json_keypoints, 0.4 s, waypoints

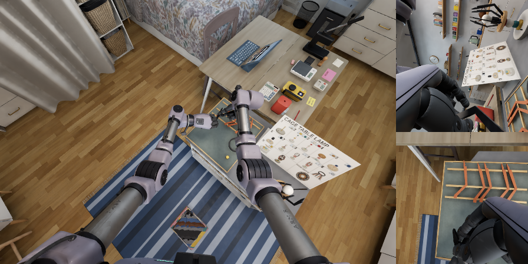R 625 -86 270, -14 81 -56, 38 -48 -79, 0, tips 15 40 124, 21 54 125, 5 53 125, -12 42 56, -28 40 51. L 582 -56 242, 51 -60 -61, 40 80 -45, 8, tips 14 -30 124, 22 -63 125, 5 -43 73, -11 -41 64, -27 -39 58. Base. Head 5 69. Camera 216 5 1006, 36 3 -93, 9 -100 0
{"right": {"points": [641.0, -183.4, 337.3, 620.9, -80.9, 277.5, 628.5, -90.5, 261.7], "thumb": [14.7, 39.6, 124.1], "index": [21.0, 53.9, 124.9], "middle": [5.0, 53.4, 125.1], "ring": [-11.7, 42.0, 55.7], "little": [-27.7, 40.1, 51.1]}, "left": {"points": [520.4, 16.0, 315.2, 587.6, -44.7, 235.3, 576.6, -67.1, 247.8], "thumb": [14.4, -29.9, 124.1], "index": [21.8, -62.5, 125.4], "middle": [5.0, -42.9, 72.9], "ring": [-11.4, -40.7, 64.2], "little": [-27.3, -38.6, 57.6]}, "base": [0.0, 0.0, 0.000], "head": [0.089, 1.199]}

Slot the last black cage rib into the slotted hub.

{"right": {"points": [641.1, -184.3, 337.5, 621.0, -81.8, 277.6, 628.7, -91.5, 261.9], "thumb": [18.7, 67.0, 111.5], "index": [20.1, 41.2, 119.5], "middle": [5.0, 39.8, 117.3], "ring": [-11.6, 42.0, 55.6], "little": [-27.3, 39.3, 51.7]}, "left": {"points": [507.7, 31.0, 330.6, 575.2, -29.3, 250.4, 563.7, -52.5, 263.4], "thumb": [15.1, -29.2, 124.0], "index": [22.0, -62.1, 125.4], "middle": [5.0, -43.0, 73.2], "ring": [-11.5, -40.6, 65.5], "little": [-27.4, -37.9, 58.9]}, "base": [0.1, -0.1, 0.000]}
